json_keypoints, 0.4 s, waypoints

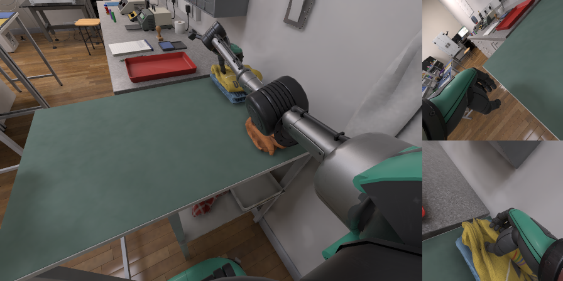R 746 -416 971, 15 -24 -96, 53 -80 28, 37, tips 15 21 125, 21 73 125, 4 73 125, -12 74 122, -28 76 109. L 498 331 978, 16 -6 -98, -93 32 -17, 27, tips 15 -26 125, 21 -67 125, 4 -68 125, -13 -68 121, -28 -70 109. Base. Head -25 42. Camera 125 -35 1303, 59 -31 -74, -42 -91 5
{"right": {"points": [728.1, -388.2, 1086.2, 730.5, -393.3, 962.9, 760.7, -439.5, 978.8], "thumb": [14.6, 20.8, 124.6], "index": [20.9, 73.1, 125.5], "middle": [4.0, 73.3, 125.4], "ring": [-12.5, 74.1, 122.0], "little": [-27.7, 75.6, 109.0]}, "left": {"points": [478.3, 338.1, 1096.2, 476.3, 338.3, 974.0, 519.6, 323.2, 982.2], "thumb": [15.2, -25.8, 124.6], "index": [21.2, -67.1, 125.3], "middle": [3.9, -67.7, 125.0], "ring": [-12.7, -68.0, 121.5], "little": [-27.6, -69.7, 109.2]}, "base": [0.0, 0.0, 0.000], "head": [-0.435, 0.734]}

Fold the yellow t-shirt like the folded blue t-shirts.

{"right": {"points": [728.9, -390.4, 1084.7, 732.5, -397.3, 962.1, 760.2, -439.7, 976.6], "thumb": [15.7, 26.1, 123.5], "index": [20.9, 70.1, 125.0], "middle": [4.0, 71.3, 124.9], "ring": [-12.5, 67.6, 122.0], "little": [-27.7, 70.1, 109.0]}, "left": {"points": [478.5, 338.0, 1095.9, 476.2, 338.2, 973.6, 519.9, 323.1, 981.8], "thumb": [15.0, -25.5, 124.8], "index": [21.2, -67.0, 125.3], "middle": [3.9, -67.6, 124.9], "ring": [-12.7, -67.4, 121.5], "little": [-27.4, -69.2, 109.3]}, "base": [0.1, -0.1, 0.000]}
